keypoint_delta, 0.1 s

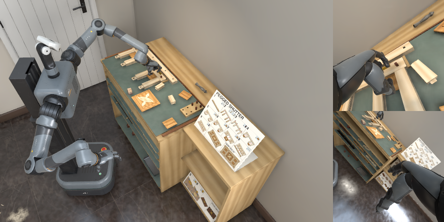R -323 1289 726, 1 100 -1, 68 0 73, 96, tips 17 -13 122, 29 106 123, 6 107 125, -18 107 121. L -95 1377 1553, 1 100 -2, -77 0 -64, 20, tips 17 -21 107, 26 -72 109, 6 -44 75, -13 -40 67. Base. Camera 2294, 0 76 65, 100 0 0

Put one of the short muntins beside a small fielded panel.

R501501499499499501499499501t500500500i500500500m500500500r500500500 L528500452496499501505499504t500500500i500500500m500500500r500500500 B500500500
